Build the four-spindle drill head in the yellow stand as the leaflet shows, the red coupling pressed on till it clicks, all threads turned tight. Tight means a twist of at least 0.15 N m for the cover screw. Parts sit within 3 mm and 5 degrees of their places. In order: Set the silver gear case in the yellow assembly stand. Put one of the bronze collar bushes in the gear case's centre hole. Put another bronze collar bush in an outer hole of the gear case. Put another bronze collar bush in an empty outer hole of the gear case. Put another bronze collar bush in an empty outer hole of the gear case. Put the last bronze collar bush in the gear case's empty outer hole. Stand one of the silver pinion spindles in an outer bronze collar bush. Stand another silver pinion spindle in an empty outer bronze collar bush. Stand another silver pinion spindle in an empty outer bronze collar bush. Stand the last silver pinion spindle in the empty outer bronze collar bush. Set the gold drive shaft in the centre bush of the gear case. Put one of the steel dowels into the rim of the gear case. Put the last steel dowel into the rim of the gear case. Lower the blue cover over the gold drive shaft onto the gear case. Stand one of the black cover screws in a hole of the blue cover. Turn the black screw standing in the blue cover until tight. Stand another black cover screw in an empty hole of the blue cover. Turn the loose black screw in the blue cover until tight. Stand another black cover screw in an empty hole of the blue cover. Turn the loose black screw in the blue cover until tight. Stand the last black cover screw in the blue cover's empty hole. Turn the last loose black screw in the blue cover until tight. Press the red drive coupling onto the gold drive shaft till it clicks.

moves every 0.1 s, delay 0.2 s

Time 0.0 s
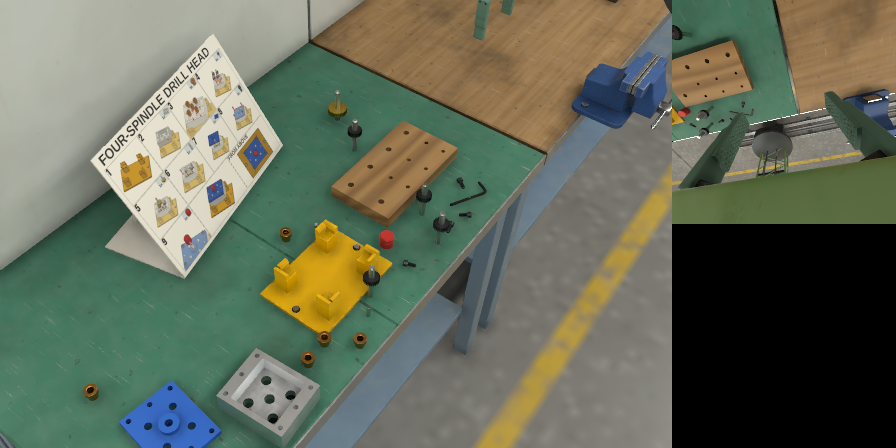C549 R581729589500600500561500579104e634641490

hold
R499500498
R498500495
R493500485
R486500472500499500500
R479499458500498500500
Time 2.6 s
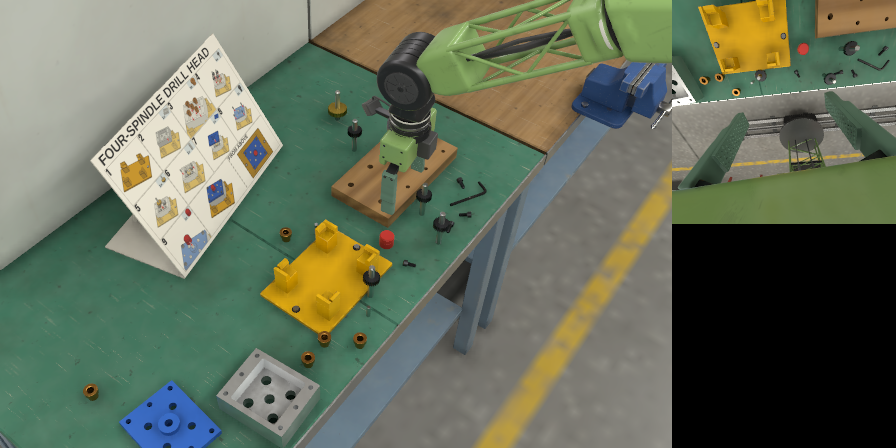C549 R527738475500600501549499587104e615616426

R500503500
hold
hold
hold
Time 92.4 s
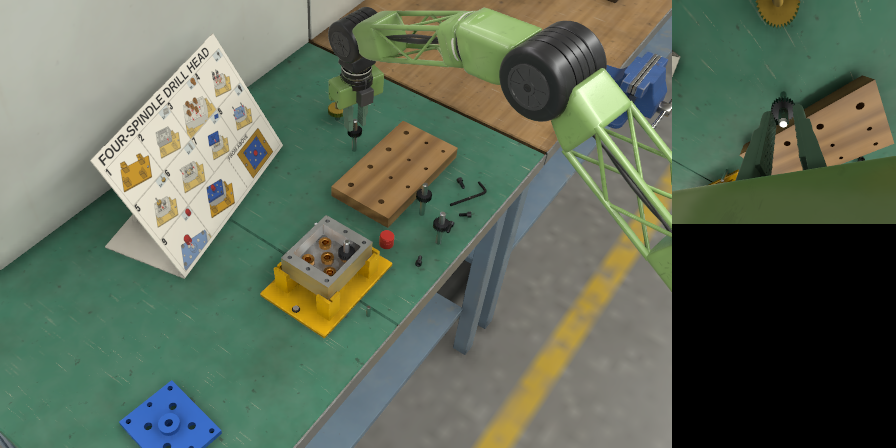C549 R510784568500600500585500553013e583681487

hold
hold
hold
hold
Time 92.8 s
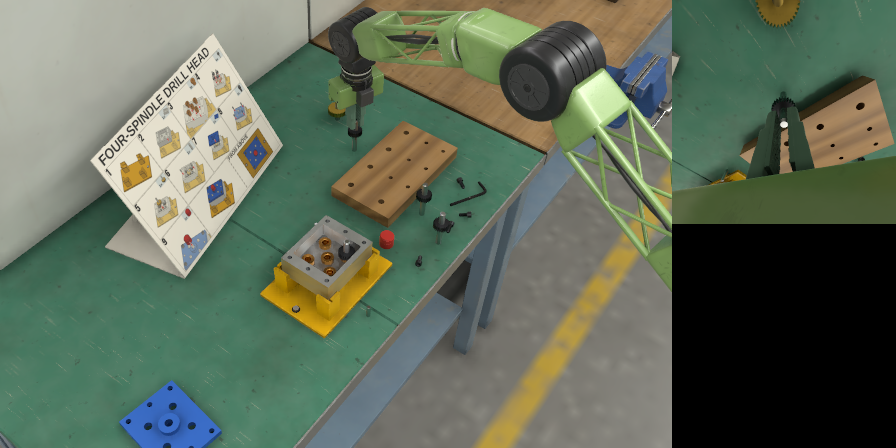C549 R510784568500600500585500553011e583681487

R500496497
R499489492
R497475480
R495463467
R493452454500501500500
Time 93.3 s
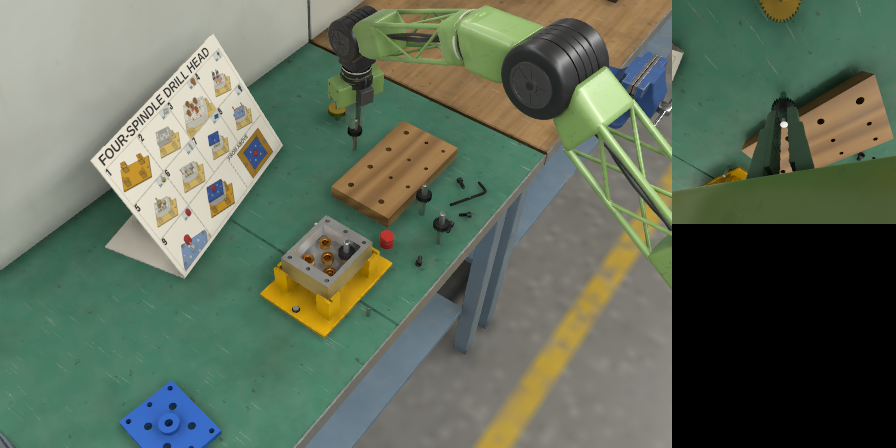C549 R509779564500600500585500552011e583676484

R491449445
R491450441
R492455440
R492468440
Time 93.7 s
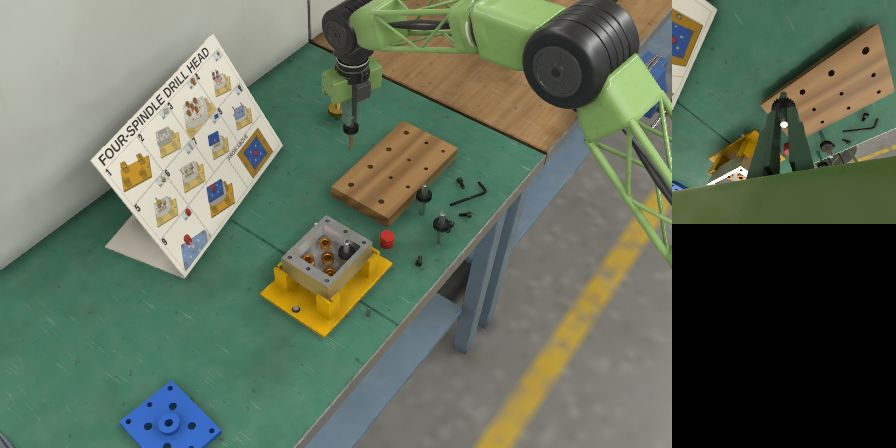C549 R506760544500600501586500552011e585661471

R491481439499501500500
R491492440
R491497440
R491499440
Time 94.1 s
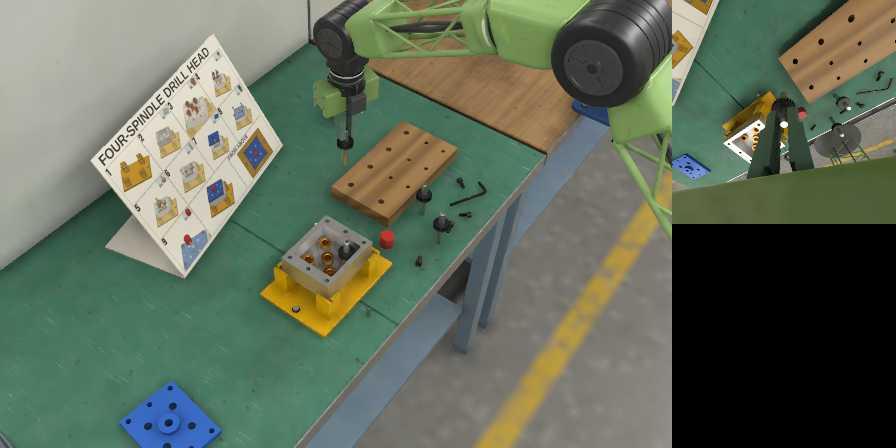C549 R503748514500600500586500551011e588642449

R491500440500501500500
R491501440
R492503441
R493512447
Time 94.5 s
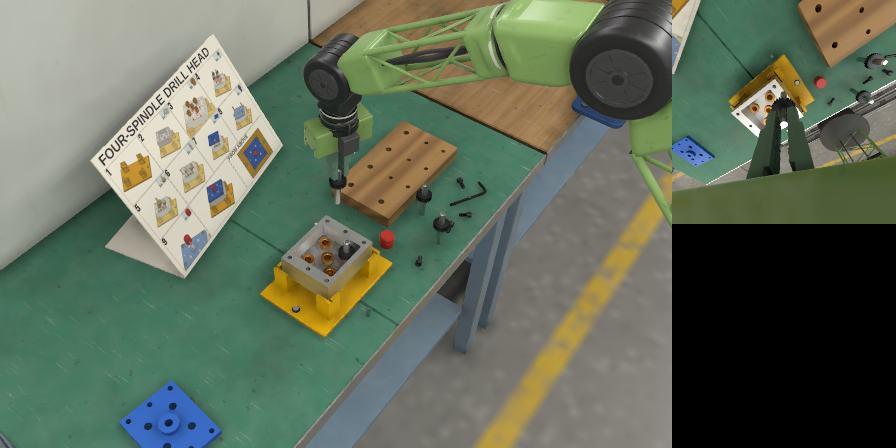C549 R499748487500600501587500550011e588634433

R494522455499501500500
R495529469
R497529482
R499521493
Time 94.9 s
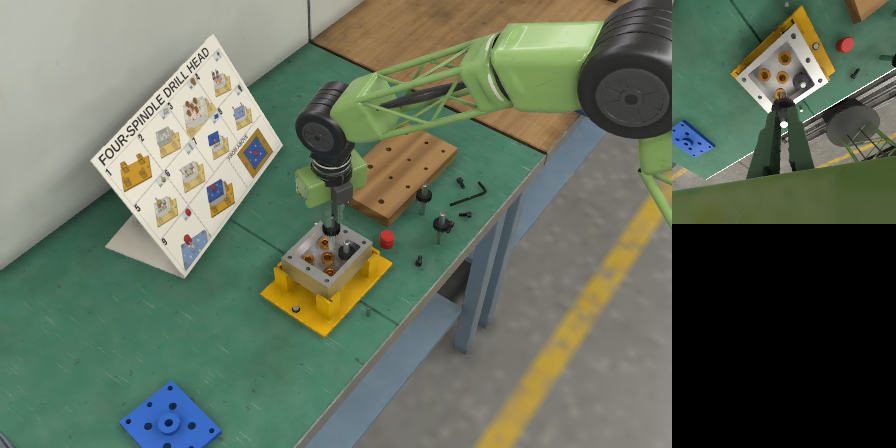C549 R497757467500600500587500549011e585633424

R500511498
hold
hold
hold
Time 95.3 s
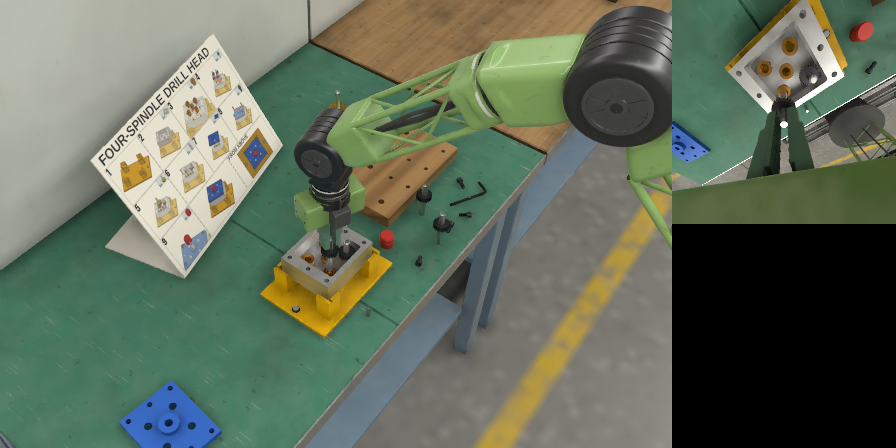C549 R496764465500600500587500549011e582635424

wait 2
R500500500
R499501500
R499502500
R500504500
R500505500
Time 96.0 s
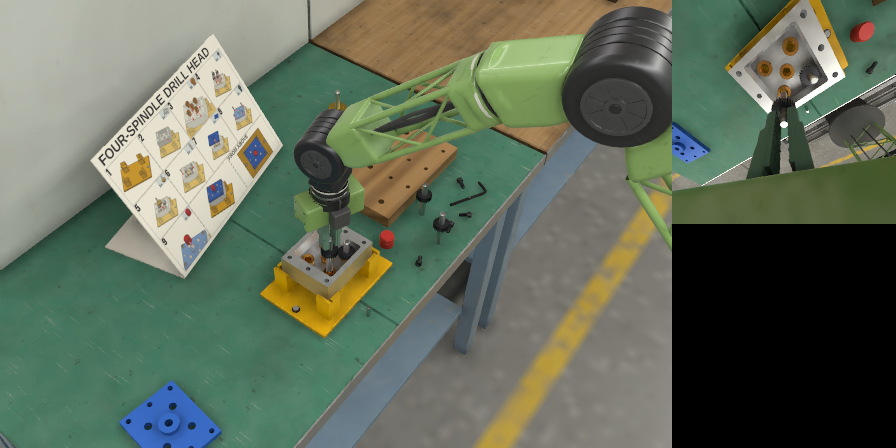C549 R496764465500600500587500549011e582635424

R500505500
R500505500
R500504500
R500505500
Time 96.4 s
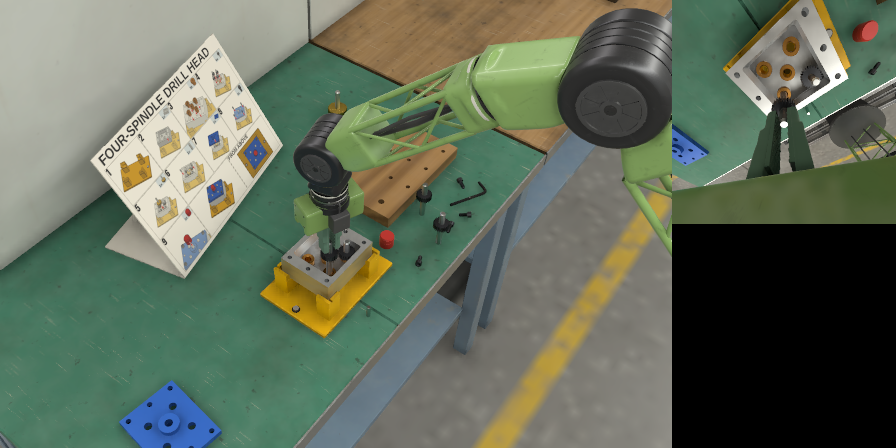C549 R496766465500600500587500549011e581636425

R500505500
R500504500
R500504500
R500504500
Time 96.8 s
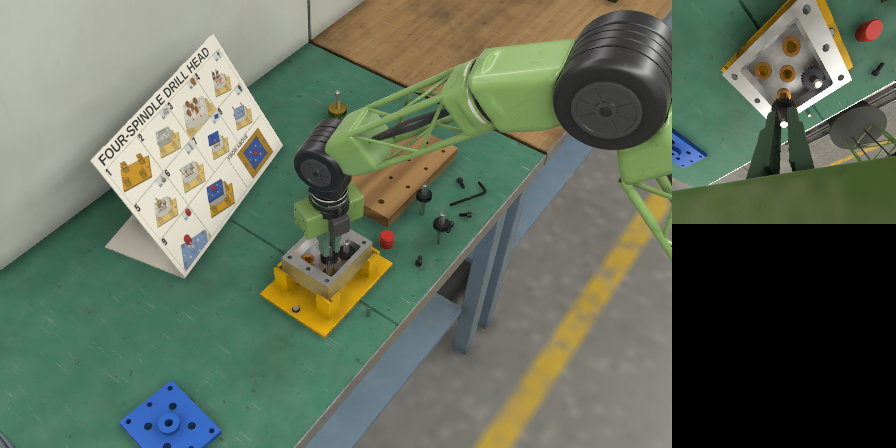C549 R496769465500600500587500549011e580637425

R500505500
R500505500
R500505500
R500505500
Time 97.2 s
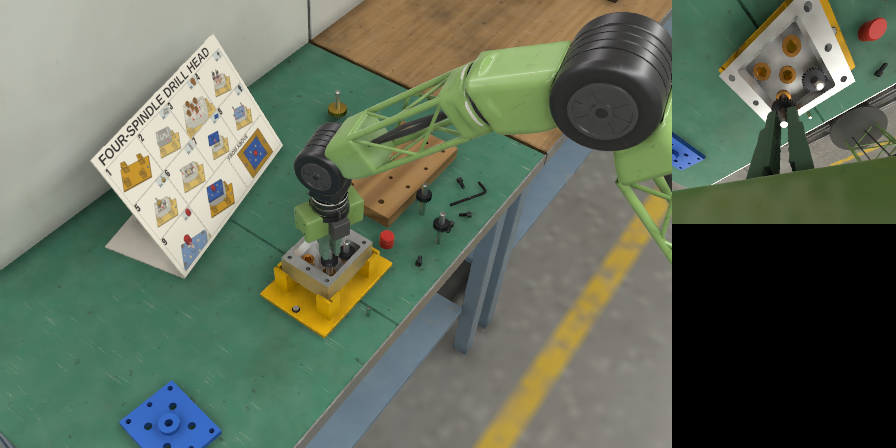C549 R496771465500600500587500549011e579638426

R500505500
R500505500
R500505500
R500505500
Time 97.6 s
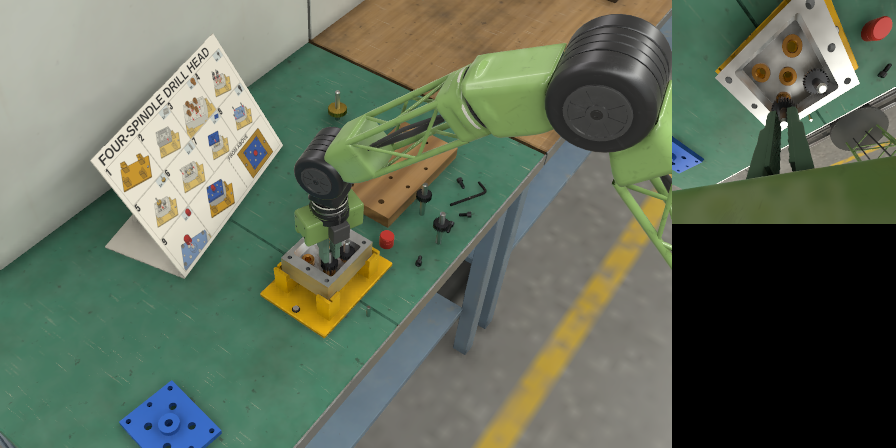C549 R496774465500600500587500549011e578639426

R500505500
R500504500
R500504500
R500505500
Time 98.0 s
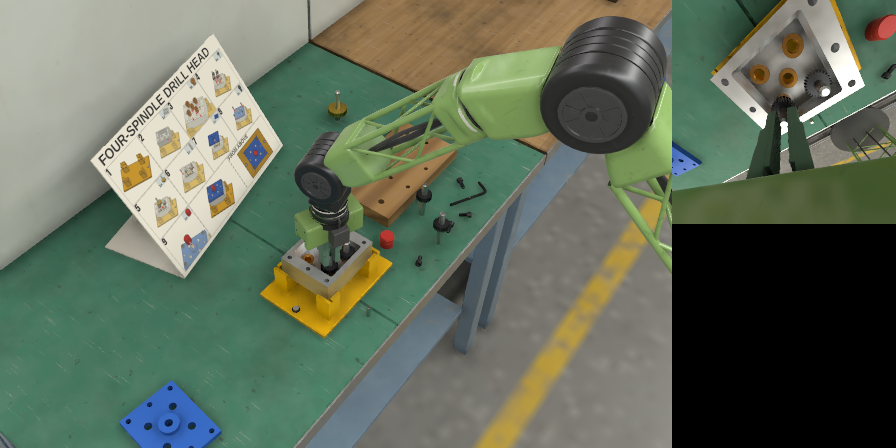C549 R496776465500600500587500549011e577640427

R500505500
R501504500
R501503500
R500501500
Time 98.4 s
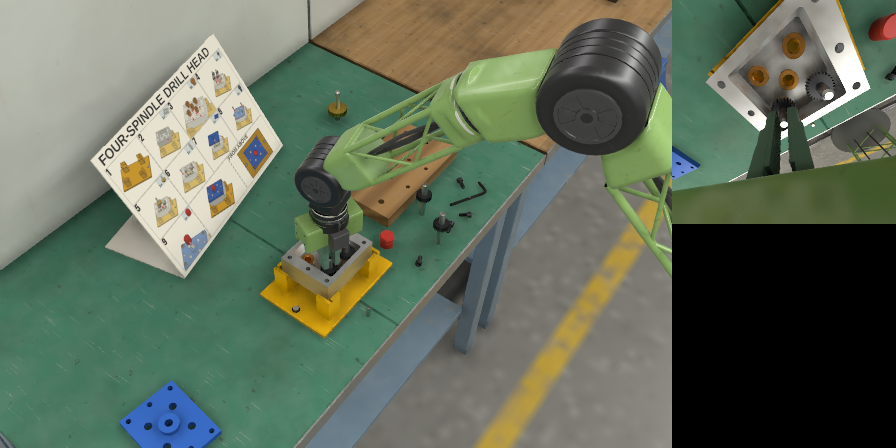C549 R496778465500600500587500549011e576641427

hold
R500501500500500500510
R500501500500500500508
hold
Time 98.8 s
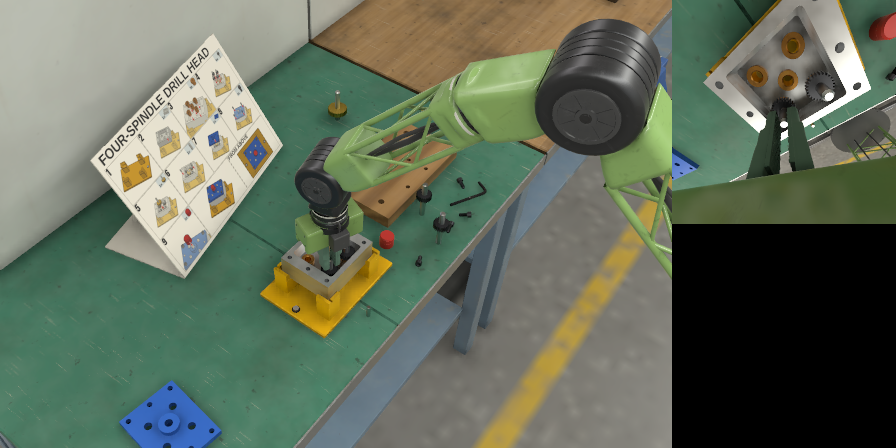C549 R496778465500600500587500549011e576641427

hold
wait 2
R500495500
R500489500
R502481501
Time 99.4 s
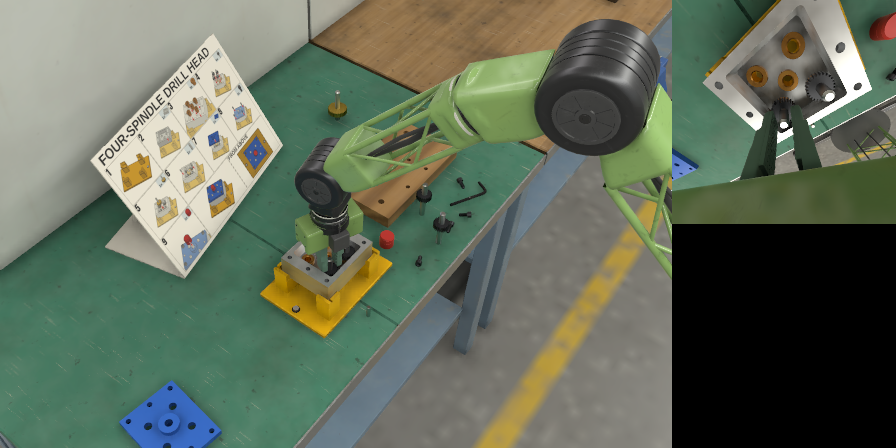C549 R496778465500600500587500549019e576641427

R506477504
R516482509
R527492516500501500507
R539498523500502500500
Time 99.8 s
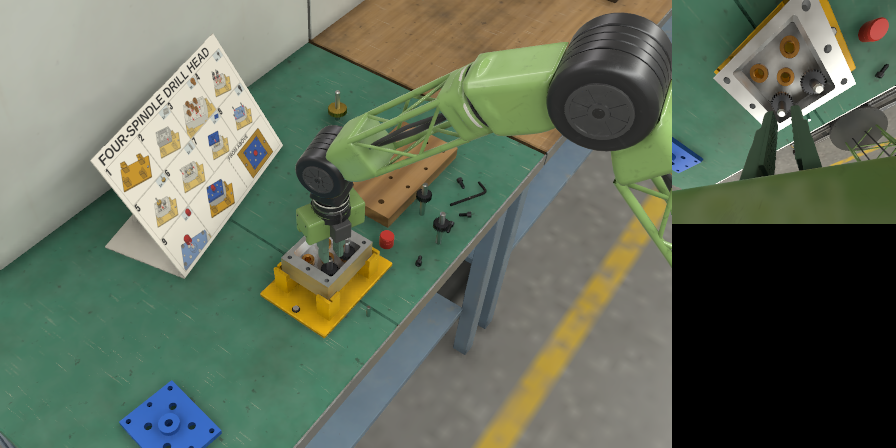C549 R498770467500600500587500549019e582636426

R546499527500502500500
R550499529500502500500
R551500529500502500500
R551500530500502499500
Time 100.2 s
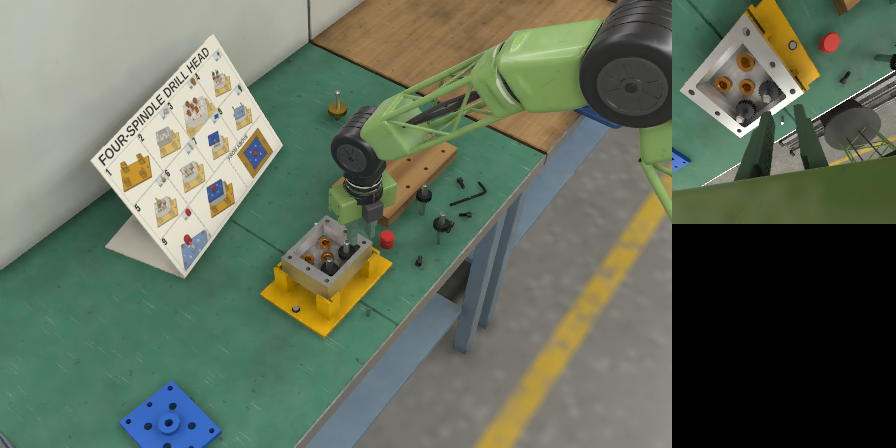C549 R516769477499600500588500547026e593630432

R551500530500502499500
R549500528500502500500
R544501525500502500500
R533505519
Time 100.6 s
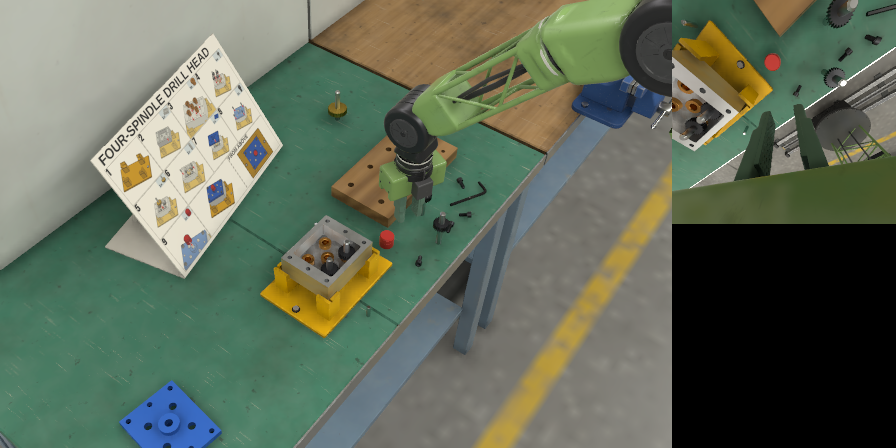C549 R538769491500600500590501544026e606625440

R522511513500501499500
R511511506
R504510502
R500506500
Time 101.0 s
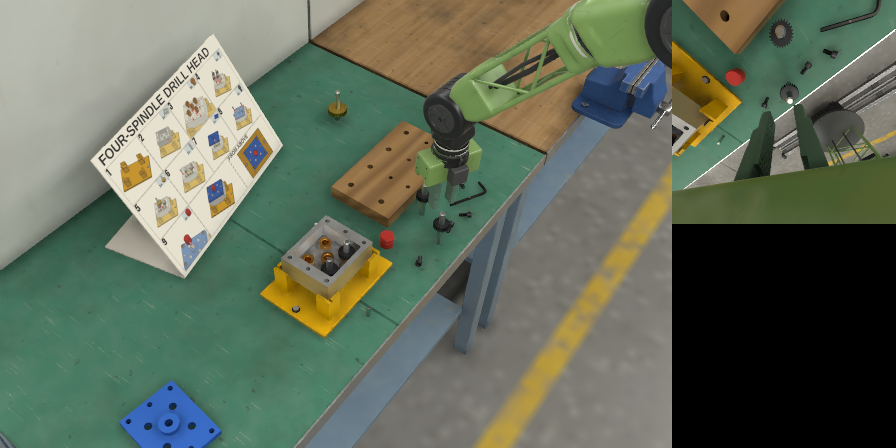C549 R551772498500600500590501543026e610625444

hold
hold
hold
hold
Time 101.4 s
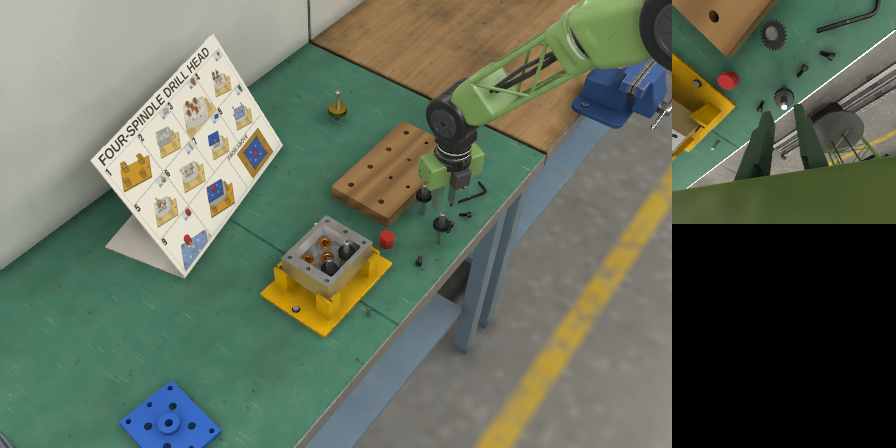C549 R552774498500600500590500543026e609626445

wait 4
R500502500
R500504500
R500510500
R500516500
R499519500
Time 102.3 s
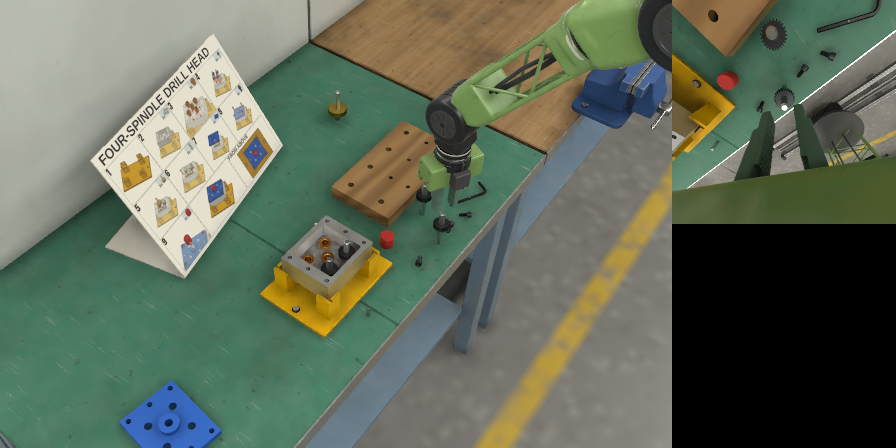C549 R552775498500600500590500543026e608627446

R500518500
R500512500
R500506500
hold
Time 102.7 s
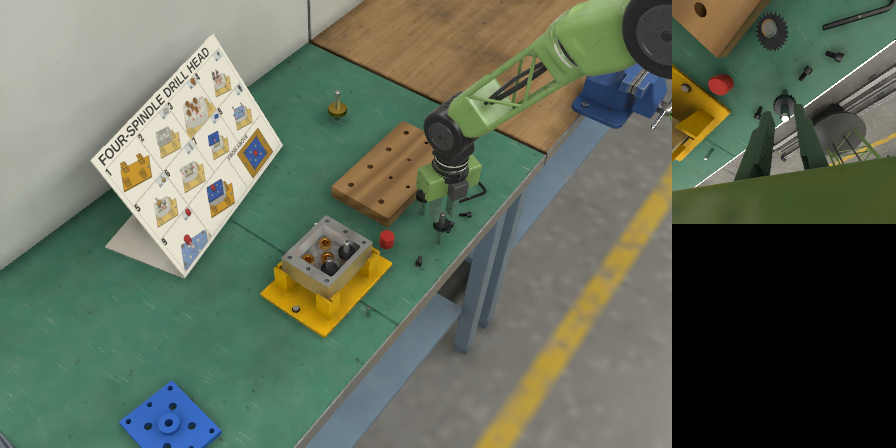C549 R552783498500600500590500543026e605630449

R500501500
R500500500500500500474
hold
hold
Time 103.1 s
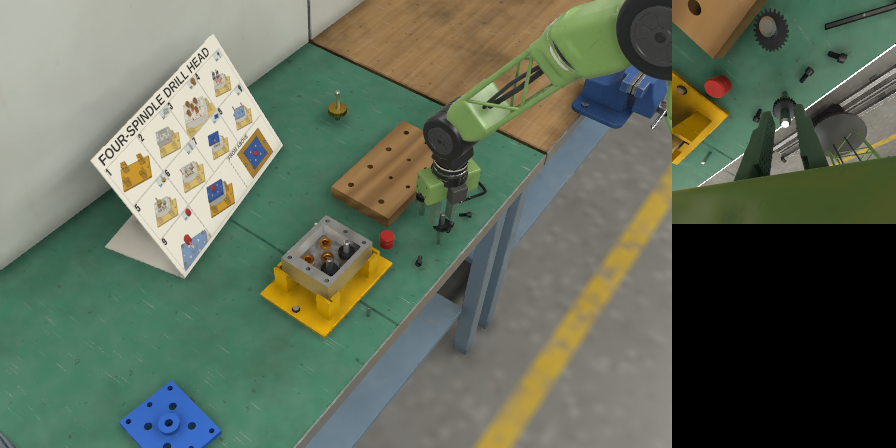C549 R551784498500600500590500543026e605631449

hold
hold
hold
hold
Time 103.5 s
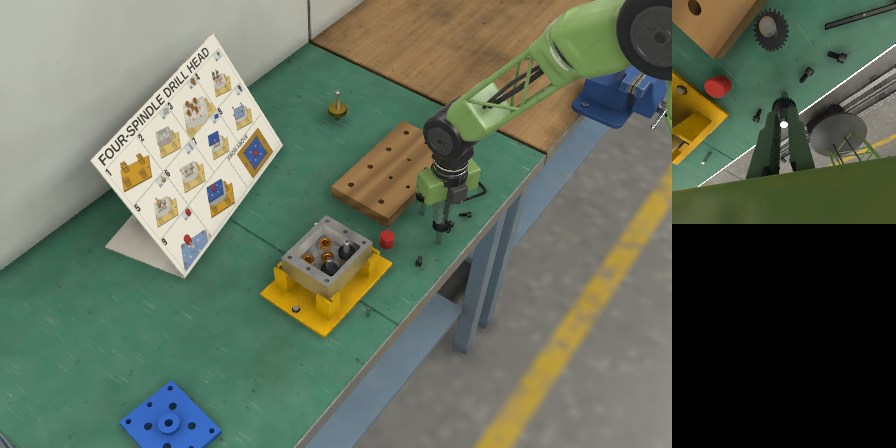C549 R551784498500600500590500543011e605631449

hold
R498497499
R493491498
R483478496
R471466493
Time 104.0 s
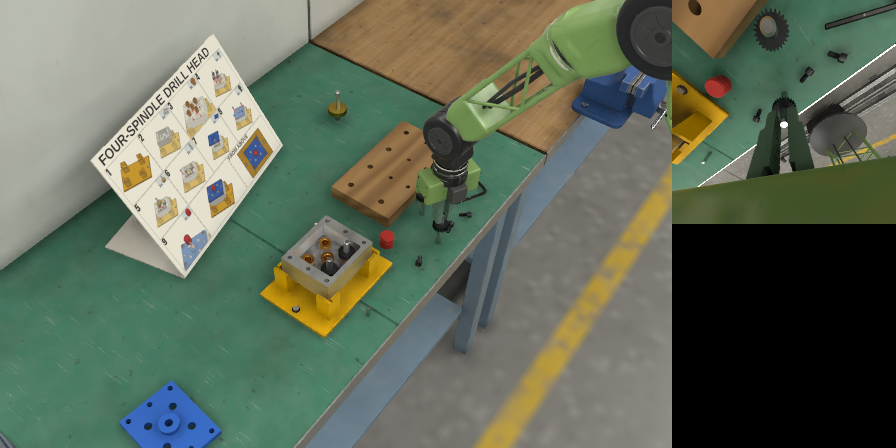C549 R551784498500600500590500543011e605631449

R458456490
R449453488
R445456486500499500500
R443461486
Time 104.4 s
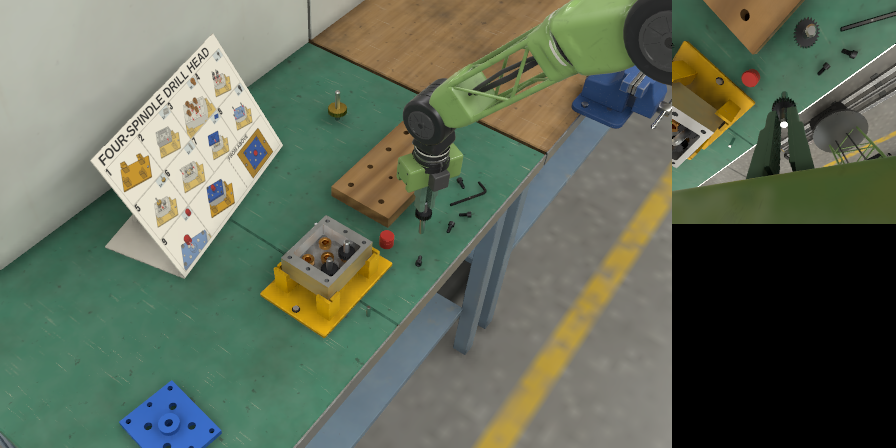C549 R539770495500600500590500543011e604627442

R443475487
R445489487
R449503488
R457512489
